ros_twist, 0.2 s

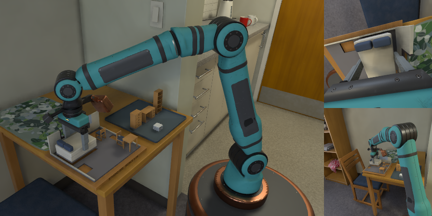R 438 638 817, 0 0 -100, 98 21 0, 85. Camera -316 978 1395, 61 -63 -48, -70 -72 5

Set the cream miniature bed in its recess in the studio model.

twist: {linear: {x: -0.003, y: -0.004, z: -0.009}, angular: {x: 0.00, y: 0.00, z: -0.02}}
gripper: {position: 0.075}
